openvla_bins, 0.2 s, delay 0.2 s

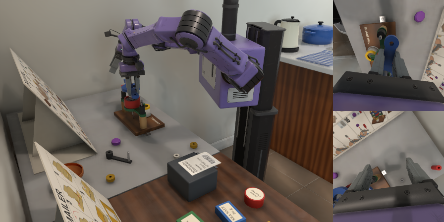R -256 -208 1342, -48 82 31, -15 -43 89, 82. L -138 -82 1162, 2 90 44, -96 15 -26, 24. Base. Camera 613, -2 -90 -44

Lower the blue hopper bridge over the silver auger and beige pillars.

128 128 128 128 128 128 222 128 128 128 128 128 128 0 128 128 128
